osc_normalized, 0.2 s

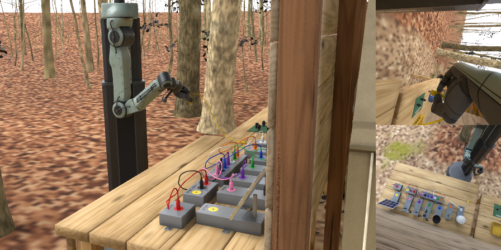R 114 384 232, -8 83 -56, -100 -9 0, 1, tips 23 41 129, 24 68 131, 8 54 75, -13 52 67. Base. Camera 2398 -20 625, -96 16 -23, 17 99 -2

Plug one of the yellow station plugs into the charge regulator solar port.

[0.000, 0.000, 0.000, 0.000, 0.000, 0.000, 1.00, 0.000, 0.000, 0.000, 0.000, 0.000, 0.000, 0.000, -0.001, 0.008, 0.000, 0.000, 0.000, 0.031, 0.000, -0.006]
